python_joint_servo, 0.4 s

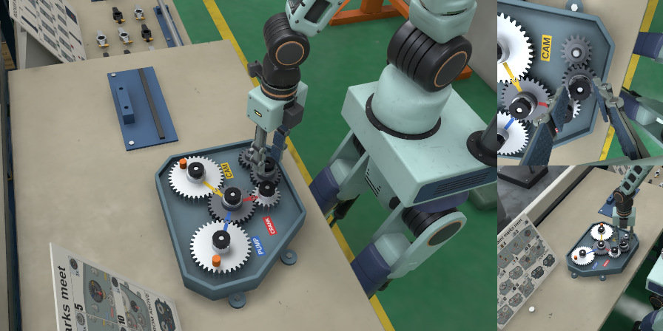R joints -12 9 -19 146 6 26 -127, 298 -32 101, 0 -1 -100, -91 -42 0, 40. Torso joints 405. Base. Camera 605 551 828, -27 -60 -75, -94 34 7
arm.servo_j([-0.214, 0.155, -0.338, 2.541, 0.101, 0.458, -2.212])
arm.gripper.move(0.040)
torso.move(0.405)
base.move(0.000, 0.000, 0.000)

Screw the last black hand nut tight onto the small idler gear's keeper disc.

arm.gripper.move(0.016)
